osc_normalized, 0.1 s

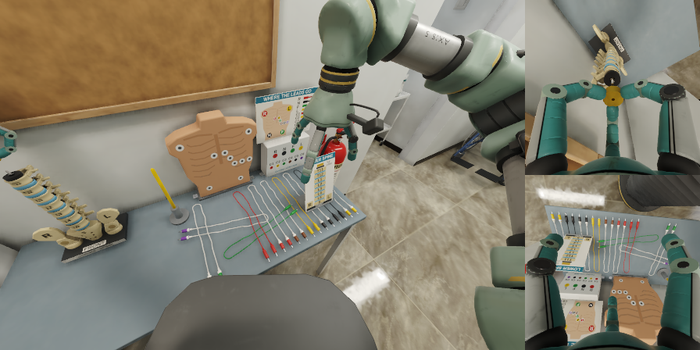R 432 -133 1180, 0 0 -100, 0 100 0, 142, tips 0 -82 147, 71 41 147, -71 41 147. L 436 624 1169, 0 0 -100, -93 -36 0, 22, tips 0 21 131, 16 -9 130, -16 -9 130. Base. Camera 108 1 1430, 72 -1 -69, -2 -100 0

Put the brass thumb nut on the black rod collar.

[0.000, 0.000, 0.000, 0.000, 0.000, 0.000, -1.00, 0.000, 0.000, 0.000, 0.000, 0.000, 0.000, 0.000, 0.000, 0.000, 0.004, 0.001, -0.034, -0.002, 0.007, -0.006, 0.90, 0.000, 0.000, 0.000, 0.000, 0.000, 0.000, 0.000, 0.000, 0.000, 0.000, 0.000, 0.000]
